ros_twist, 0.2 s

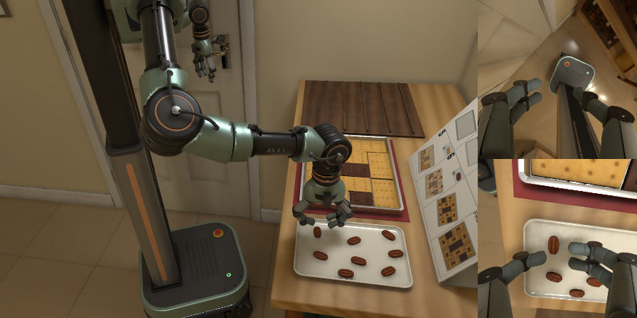R 340 -512 36, 0 0 -100, 97 -24 0, 27, tips 0 -23 129, 12 22 130, -12 22 130. L 199 244 97, 0 0 -100, 34 -94 0, 45, tips 0 32 145, 12 -30 146, -12 -30 146. Base. Camera 50 -1064 728, 15 77 -62, 97 -23 -6

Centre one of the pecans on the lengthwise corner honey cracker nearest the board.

right_twist: {linear: {x: -0.033, y: -0.004, z: 0.001}, angular: {x: 0.00, y: 0.00, z: 0.08}}
right_gripper: {position: 0.027}
right_thumb: {thumb_x: 0.000, thumb_y: 0.000, thumb_z: 0.000}
right_index: {index_x: 0.000, index_y: 0.000, index_z: 0.000}
right_middle: {middle_x: 0.000, middle_y: 0.000, middle_z: 0.000}
left_twist: {linear: {x: 0.000, y: 0.000, z: 0.000}, angular: {x: 0.00, y: 0.00, z: 0.00}}
left_gripper: {position: 0.046}
left_thumb: {thumb_x: 0.000, thumb_y: 0.000, thumb_z: 0.000}
left_index: {index_x: 0.000, index_y: 0.000, index_z: 0.000}
left_middle: {middle_x: 0.000, middle_y: 0.000, middle_z: 0.000}
cmd_vel: {linear: {x: 0.000, y: 0.000}, angular: {z: 0.00}}
